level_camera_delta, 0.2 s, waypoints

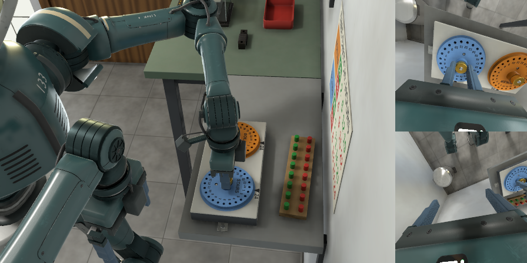R -176 638 403, 0 100 0, 36 0 93, 110. L -11 815 633, 0 100 0, 14 0 99, 26. Base. Camera 885, -7 72 69, 100 9 0

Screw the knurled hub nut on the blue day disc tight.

R500500500 L500500500500502500487 B500500500
